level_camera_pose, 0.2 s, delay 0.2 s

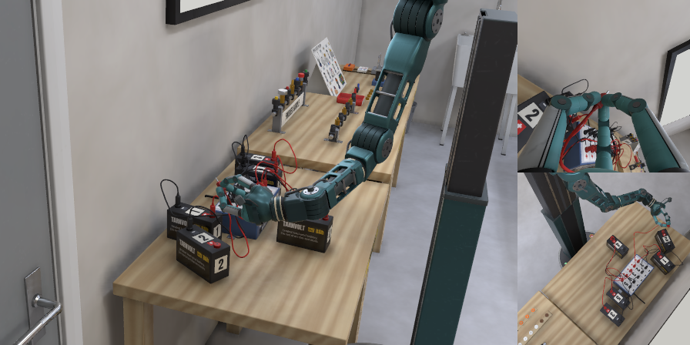R -45 632 1379, -75 -8 65, 58 -54 61, 6, tips 0 -14 151, 4 2 150, -12 7 151. Base. Camera 888, 3 39 92, 100 -6 0
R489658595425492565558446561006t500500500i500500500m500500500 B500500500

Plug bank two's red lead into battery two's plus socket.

R489658595425492565558446561000t499508496i500499500m508490494 B526500500
